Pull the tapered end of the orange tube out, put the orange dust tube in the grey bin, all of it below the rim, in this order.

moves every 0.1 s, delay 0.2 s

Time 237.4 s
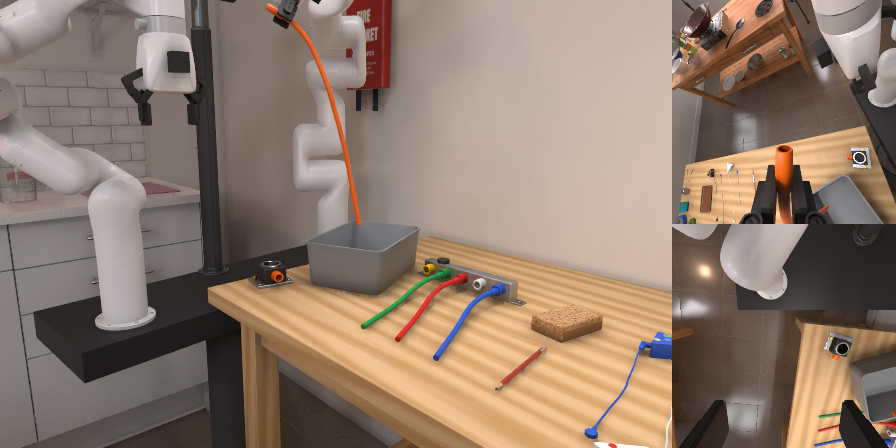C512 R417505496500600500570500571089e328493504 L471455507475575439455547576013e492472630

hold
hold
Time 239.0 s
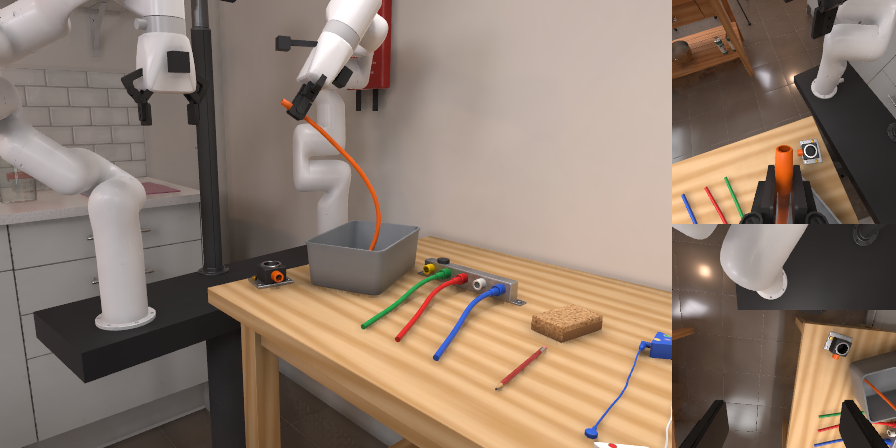C512 R417505496500600500570500571089e328493504 L477501510450583476465506593013e494472629

L518552510514501497500
L519552510514500497500
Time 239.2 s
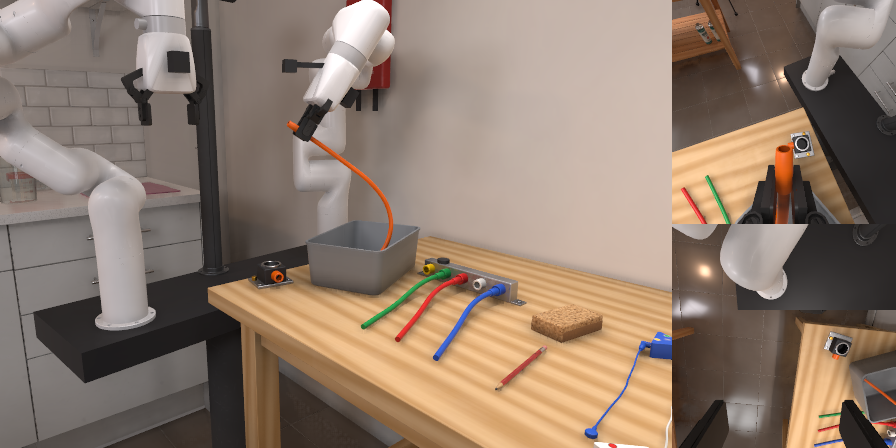C512 R417505496500600500570500571089e328493504 L480512512449585485467497594013e495472626

L517551509513499497500
L516552509513497498500
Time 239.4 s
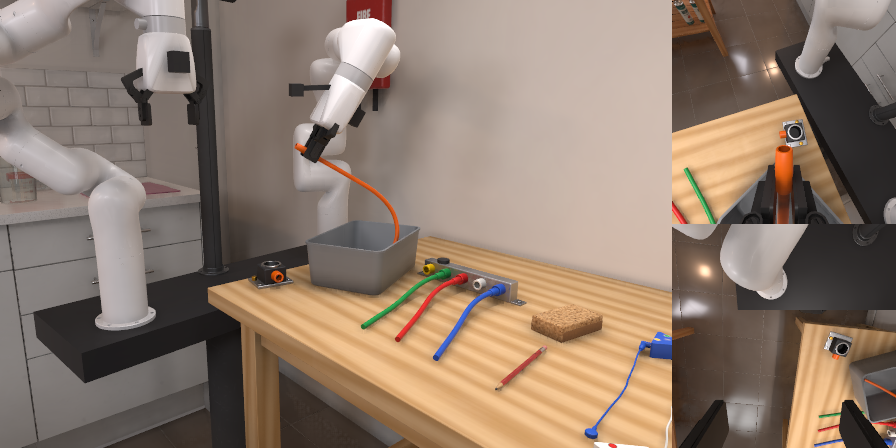C512 R417505496500600500570500571089e328493504 L484523514451587494467488594013e496472623

L515553508513495498500
L515553507512494499500
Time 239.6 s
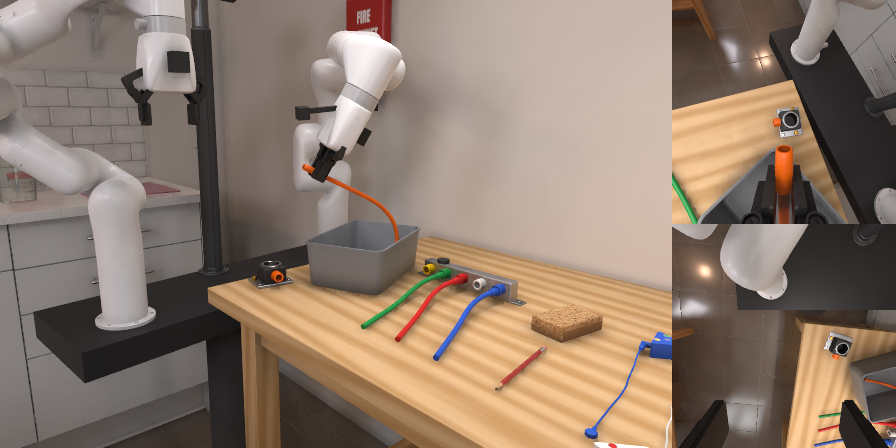C512 R417505496500600500570500571089e328493504 L487533515452588501466481592013e497473620

L514553507512492499500
L512553507511490500500e502505482
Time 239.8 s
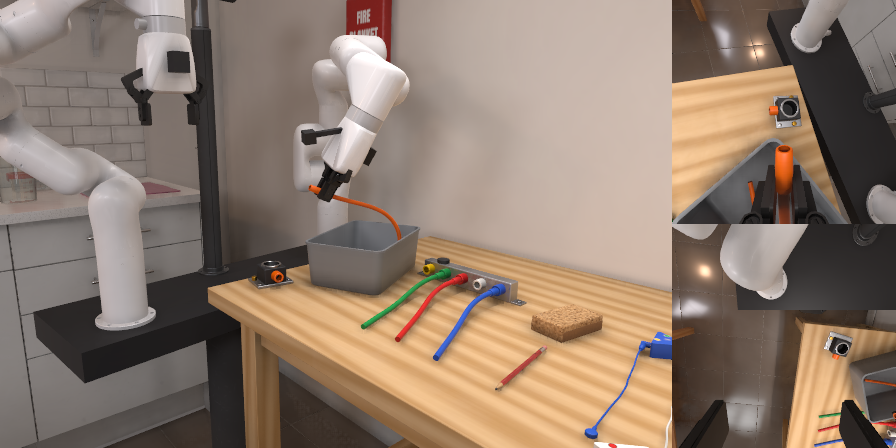C512 R417505496500600500570500571089e328493504 L490544517453588508463472589013e498474617

L509552507511488501500
L506548507510486502500
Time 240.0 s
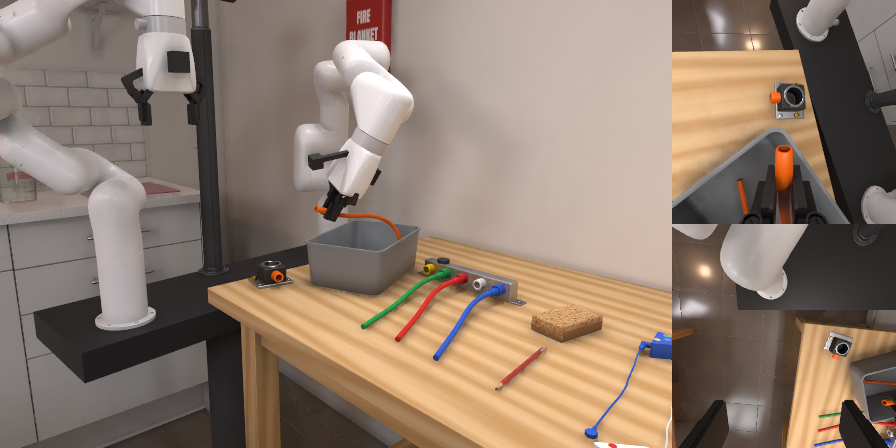C512 R417505496500600500570500571089e328493504 L493555518453587512457465583013e499475613

L504544505509485502500
L502539505507485502500
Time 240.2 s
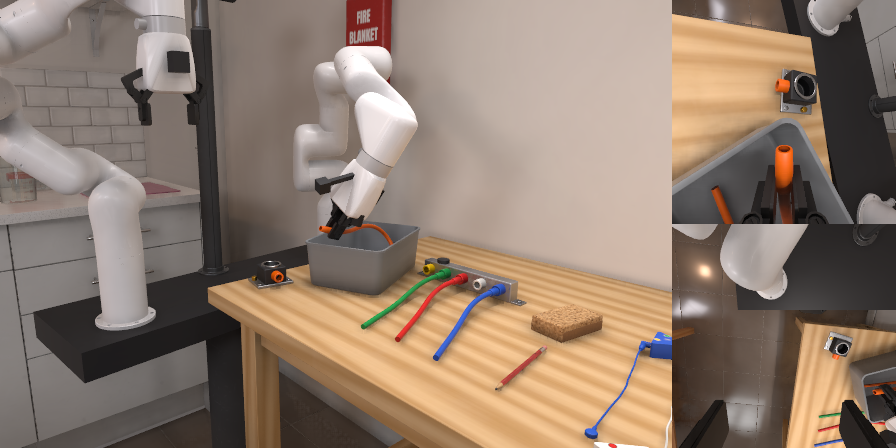C512 R417505496500600500570500571089e328493504 L495565520451586515451458576013e499476609

L499535505506485502500
L499526504504486502500
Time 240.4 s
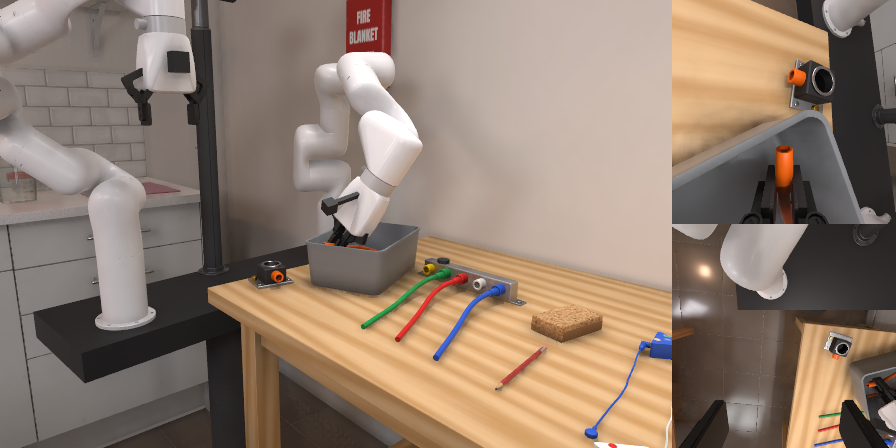C512 R417505496500600500570500571089e328493504 L495574521448584515444453568013e500477606

L499518503503488502500
L499510501
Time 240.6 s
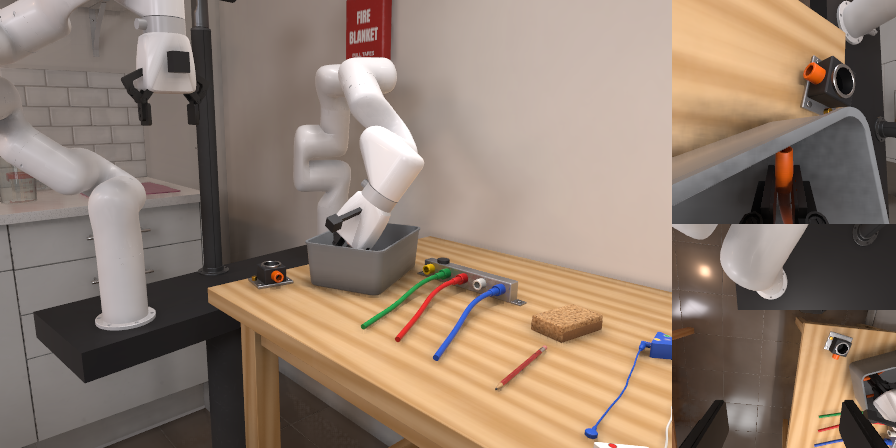C512 R417505496500600500570500571089e328493504 L495581522445582513438449560013e501478604

hold
hold
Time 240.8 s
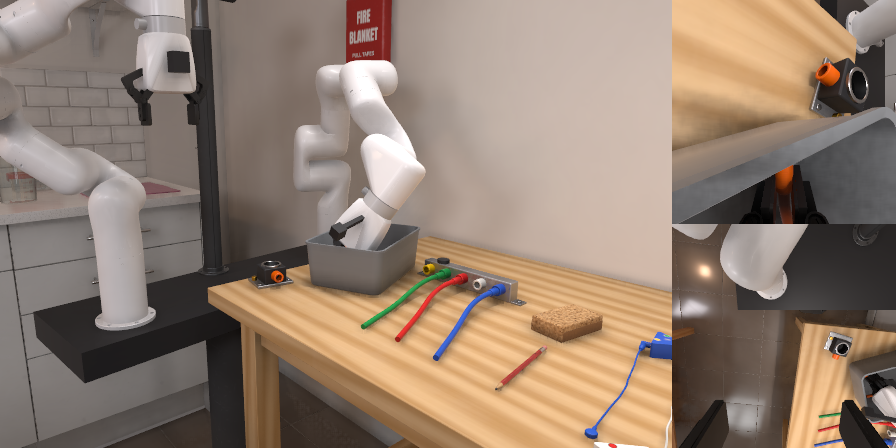C512 R417505496500600500570500571089e328493504 L495584523443581510434447553013e501479603

hold
L500500500500500500523
hold
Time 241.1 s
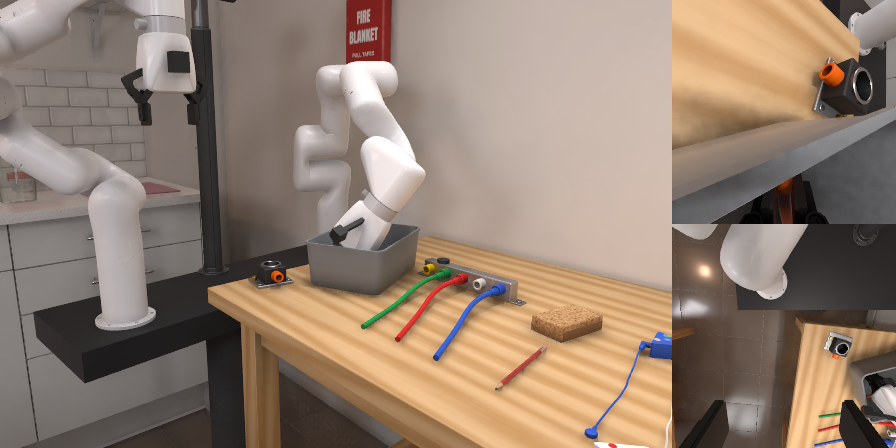C512 R417505496500600500570500571089e328493504 L495585523443581510434447553013e501479603

hold
hold
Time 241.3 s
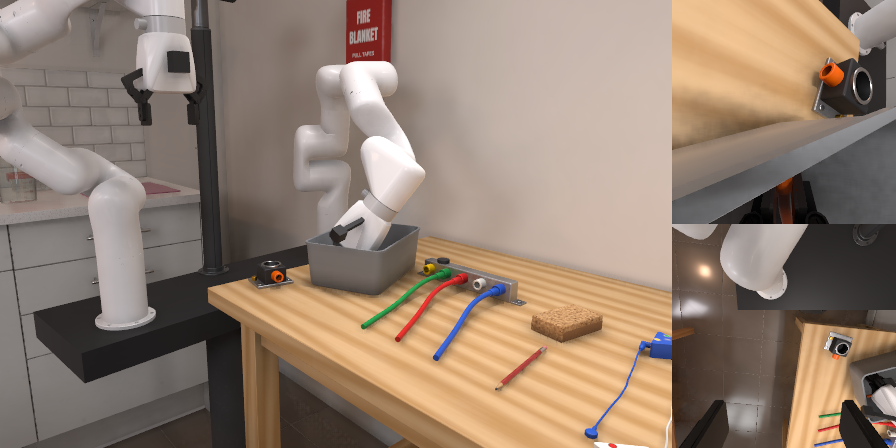C512 R417505496500600500570500571089e328493504 L495585523443581510434447553014e501479603

hold
hold
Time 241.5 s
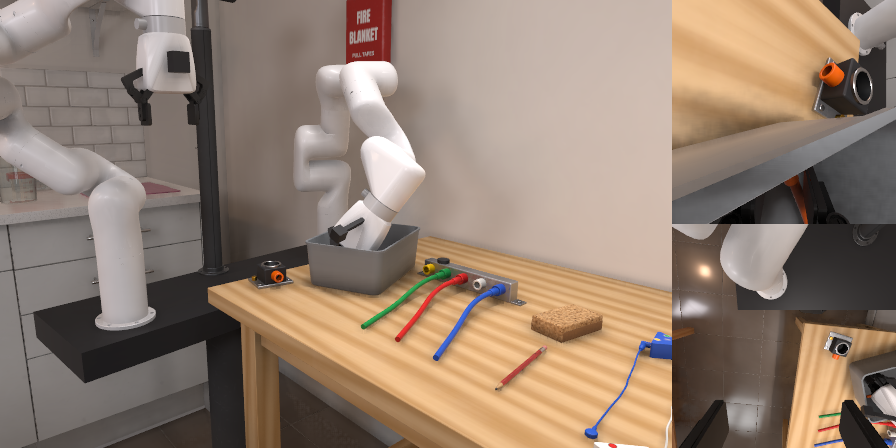C512 R417505496500600500570500571089e328493504 L495585523443581510434447553036e501479603

hold
L500490500
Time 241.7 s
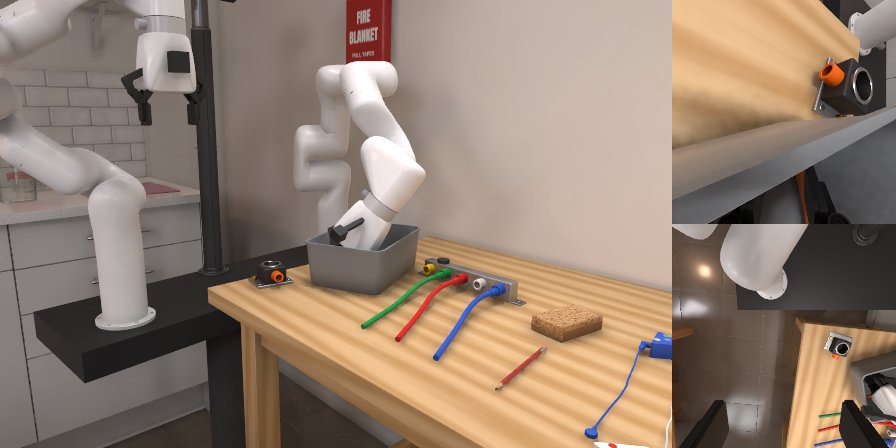C512 R417505496500600500570500571089e328493504 L495585523443581510434447553036e501479603

L501478500
L503464498
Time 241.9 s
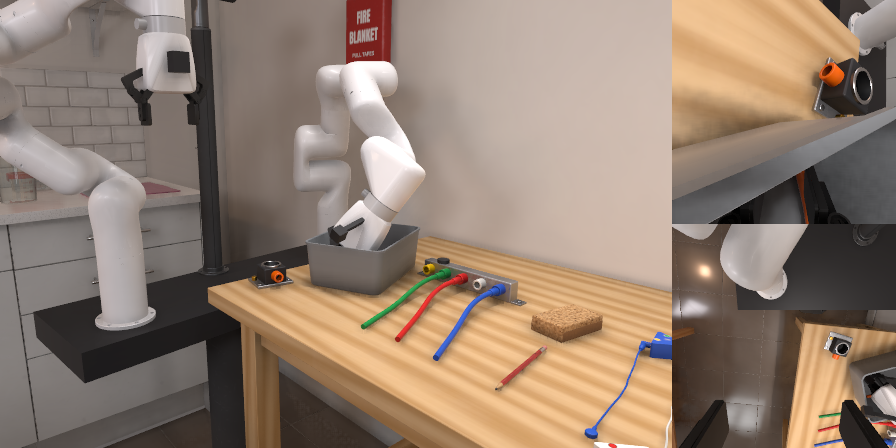C512 R417505496500600500570500571089e328493504 L495585523443581510434447553036e501479603

L504458498500500499500
L505453497499501496500
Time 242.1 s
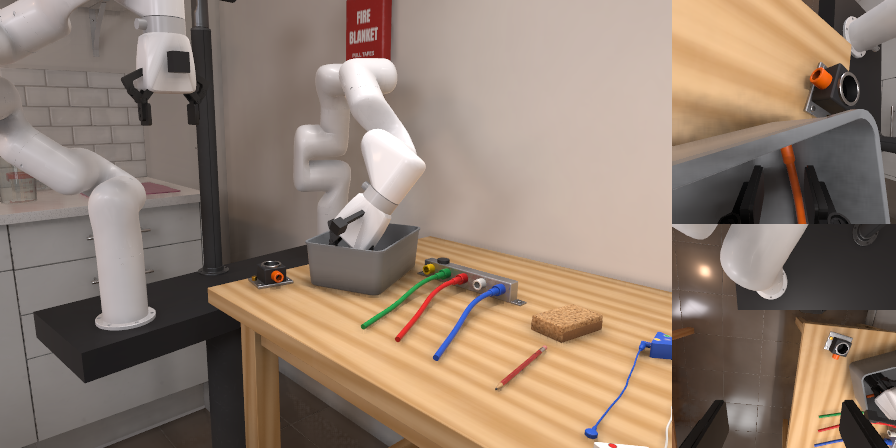C512 R417505496500600500570500571089e328493504 L495579522443581510434447553036e501478605

L507449497499503492500
L507448497499505489500
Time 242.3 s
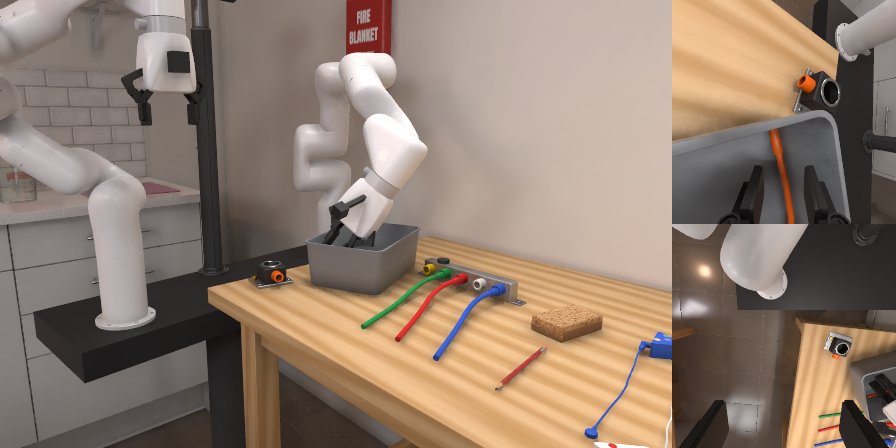C512 R417505496500600500570500571089e328493504 L496570522444582509433448553036e500476608

L506449497498505488500
L505454497497505487500
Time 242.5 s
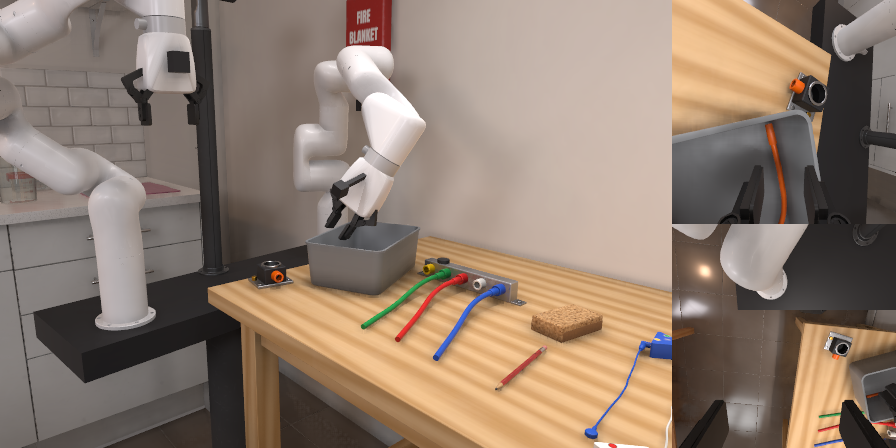C512 R417505496500600500570500571089e328493504 L498559521449586509431453555036e499475612

L504459498496505487500
L502470498496505489500
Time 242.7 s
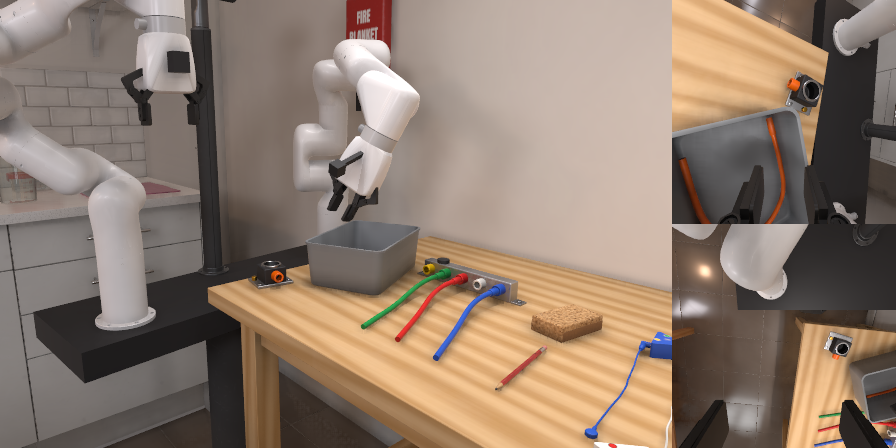C512 R417505496500600500570500571089e328493504 L499549521457590509429460559036e498474616

L502480499497504492500
L502489499499502495500
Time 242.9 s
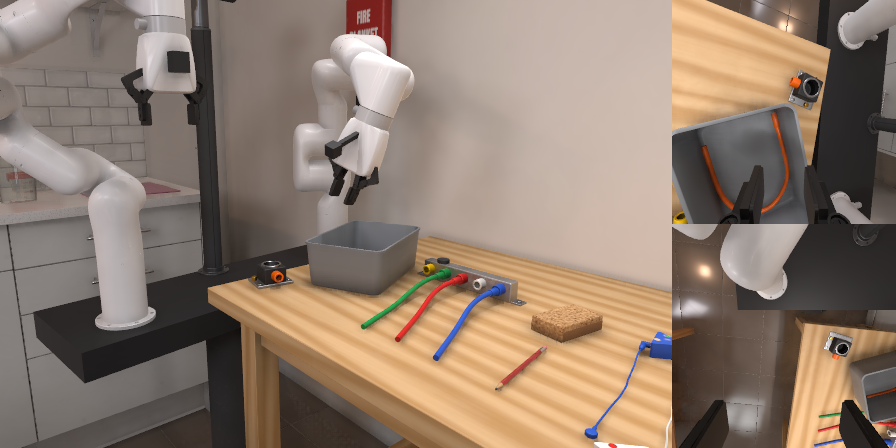C512 R417505496500600500570500571089e328493504 L499541520466594507428469562036e497473619

hold
hold
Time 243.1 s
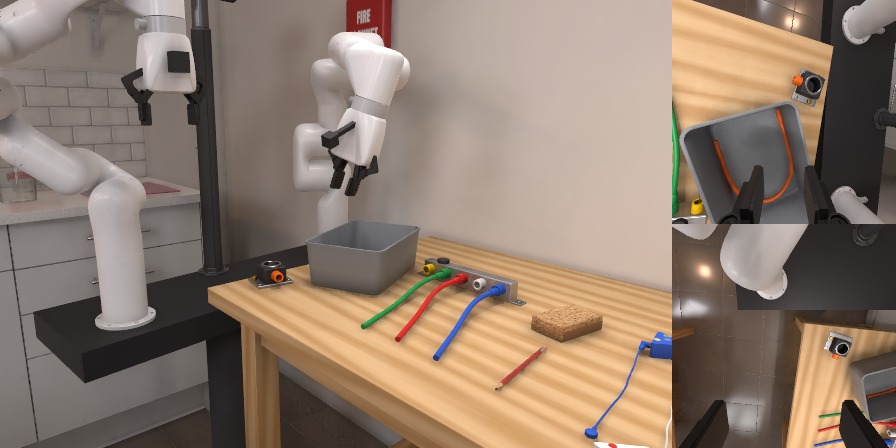C512 R417505496500600500570500571089e328493504 L500538520471595506428474564036e497473620

hold
hold
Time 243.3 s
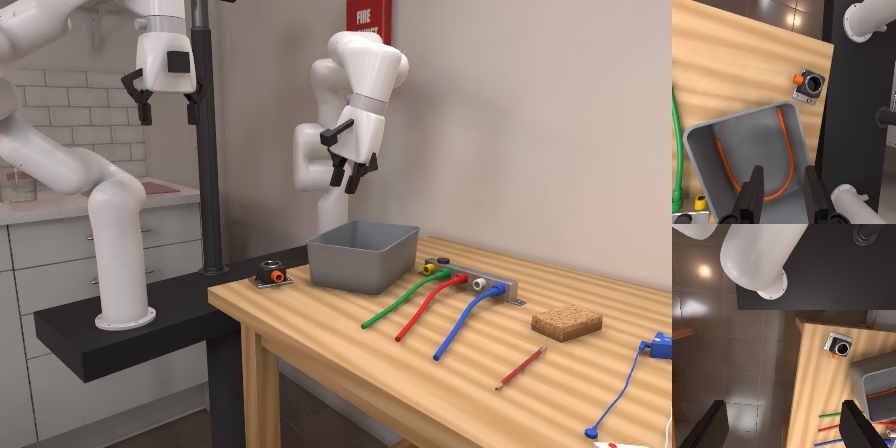C512 R417505496500600500570500571089e328493504 L500537520472596506428474565036e497473620

hold
hold
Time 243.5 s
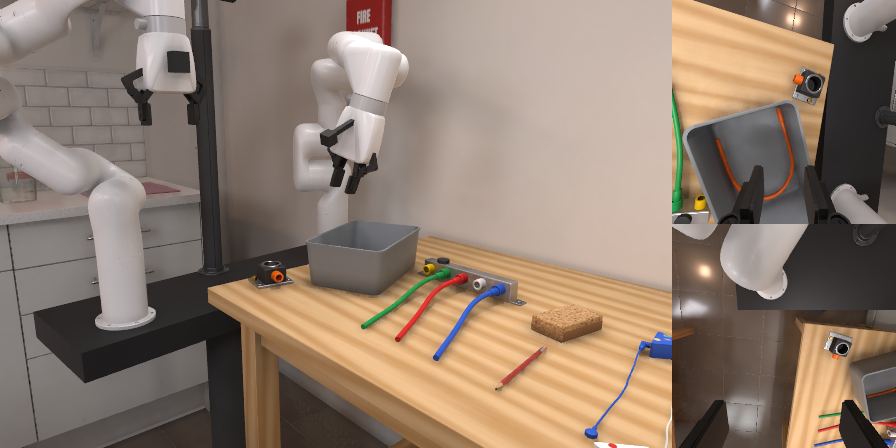C512 R417505496500600500570500571089e328493504 L500537520472596506428474565036e497473620

hold
hold
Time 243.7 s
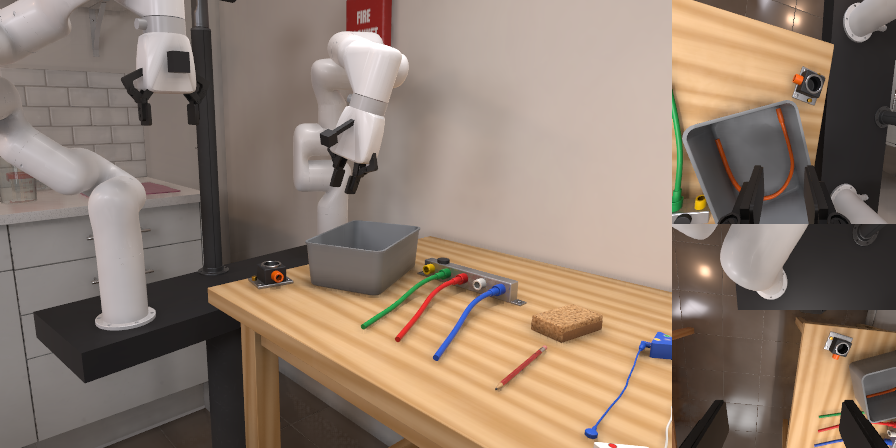C512 R417505496500600500570500571089e328493504 L500537520472596507428474565036e497473620

hold
hold
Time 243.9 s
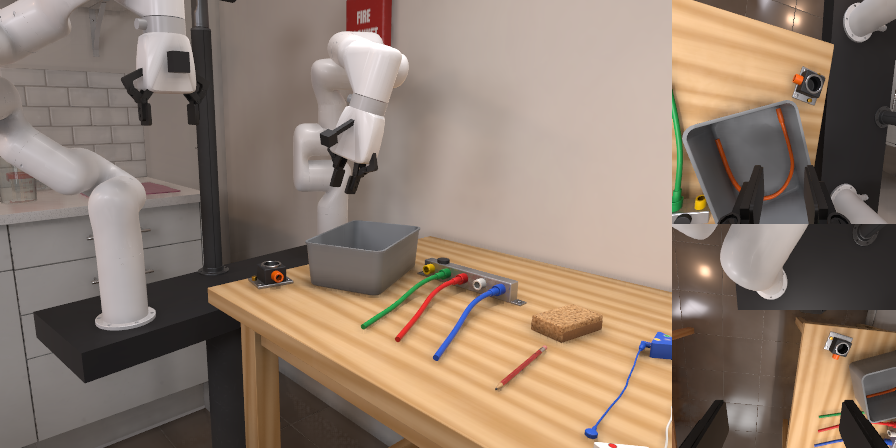C512 R417505496500600500570500571089e328493504 L500537520472596507428474565036e497473620

done
